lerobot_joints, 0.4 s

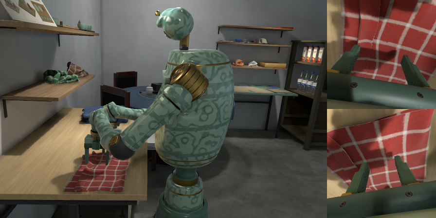R joints 21 20 -37 108 78 -124 -2, 378 -117 847, 2 18 -98, -100 1 -2, 50. L joints 46 8 -67 87 77 -118 15, 415 2 851, 6 0 -100, -100 0 -6, 81. Torso joints 390. Base. Camera 167 1056 1397, -4 -96 -26, -100 3 5
{"right_j1.pos": 21.1, "right_j2.pos": 20.4, "right_j3.pos": -36.8, "right_j4.pos": 107.9, "right_j5.pos": 77.5, "right_j6.pos": -124.2, "right_j7.pos": -2.4, "right_grip.pos": 45, "left_j1.pos": 46.0, "left_j2.pos": 7.7, "left_j3.pos": -66.7, "left_j4.pos": 87.3, "left_j5.pos": 77.3, "left_j6.pos": -118.3, "left_j7.pos": 15.3, "left_grip.pos": 73, "t1.pos": 389.9, "forward.pos": 0.0, "left.pos": 0.0, "turn_left.pos": 0.0}

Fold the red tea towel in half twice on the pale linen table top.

{"right_j1.pos": 19.7, "right_j2.pos": 30.8, "right_j3.pos": -35.3, "right_j4.pos": 115.3, "right_j5.pos": 84.9, "right_j6.pos": -131.6, "right_j7.pos": 3.0, "right_grip.pos": 82, "left_j1.pos": 43.6, "left_j2.pos": 9.5, "left_j3.pos": -67.8, "left_j4.pos": 95.9, "left_j5.pos": 83.8, "left_j6.pos": -126.2, "left_j7.pos": 25.3, "left_grip.pos": 81, "t1.pos": 390.5, "forward.pos": 0.0, "left.pos": 0.1, "turn_left.pos": 0.0}
